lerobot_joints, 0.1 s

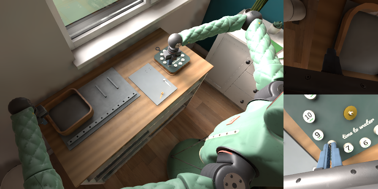R joints 93 56 -97 119 -91 85 90, 668 -245 55, 0 0 -100, -45 -89 0, 6. L joints 100 57 -105 71 -83 85 11, 894 603 92, 0 0 -100, -3 -100 0, 0. Torso joints 531. Base. Camera 303 452 968, 32 -36 -88, -73 -69 1
{"right_j1.pos": 92.6, "right_j2.pos": 56.4, "right_j3.pos": -96.8, "right_j4.pos": 119.4, "right_j5.pos": -91.2, "right_j6.pos": 85.0, "right_j7.pos": 89.7, "right_grip.pos": 5, "left_j1.pos": 99.6, "left_j2.pos": 57.1, "left_j3.pos": -104.8, "left_j4.pos": 71.0, "left_j5.pos": -83.0, "left_j6.pos": 84.9, "left_j7.pos": 11.0, "left_grip.pos": 0, "t1.pos": 530.8, "forward.pos": 0.0, "left.pos": 0.0, "turn_left.pos": 0.0}

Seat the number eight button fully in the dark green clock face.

{"right_j1.pos": 93.0, "right_j2.pos": 54.7, "right_j3.pos": -96.3, "right_j4.pos": 116.4, "right_j5.pos": -90.4, "right_j6.pos": 85.5, "right_j7.pos": 88.4, "right_grip.pos": 7, "left_j1.pos": 99.6, "left_j2.pos": 57.1, "left_j3.pos": -104.8, "left_j4.pos": 71.0, "left_j5.pos": -83.0, "left_j6.pos": 84.9, "left_j7.pos": 11.0, "left_grip.pos": 0, "t1.pos": 530.5, "forward.pos": -0.1, "left.pos": 0.0, "turn_left.pos": 0.0}
